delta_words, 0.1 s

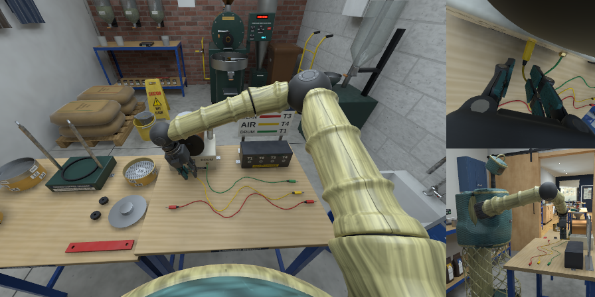R -148 574 496, 29 96 7, 96 -29 5, 33. Base. Camera 635, 0 66 75, 100 0 0

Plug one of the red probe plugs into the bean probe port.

R right 0 tipaway 0 close 1 B500500500
